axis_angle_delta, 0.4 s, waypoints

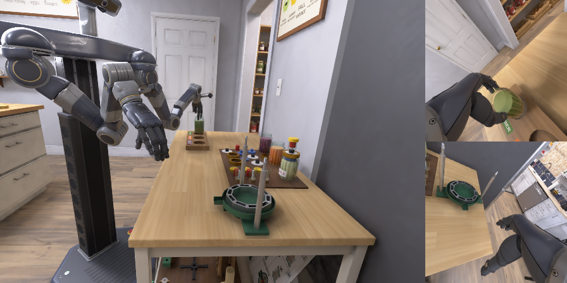R 475 -77 209, 0 0 -100, 100 0 0, 96, tips 15 -12 123, 21 106 124, 4 106 125, -13 107 122, -28 104 102. L 22 730 155, 0 0 -100, 49 -87 0, 55, tips 16 -12 124, 23 -82 126, 6 -82 125, -10 -43 56, -22 -42 51. Base. Camera 927 -436 406, -53 80 -28, 82 56 5

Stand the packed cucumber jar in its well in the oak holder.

right position: 0.0 0.0 0.0
left position: -0.4 0.0 -0.1; rotation: 0.66 -0.75 -0.02 0.1; gripper: 4.0; thumb: 0.1 -3.5 -0.8; index: -0.2 1.9 -0.3; middle: 0.0 1.8 -0.5; ring: 0.0 0.1 0.0; little: 0.0 0.0 0.0
base: 0.0 0.0 0.0
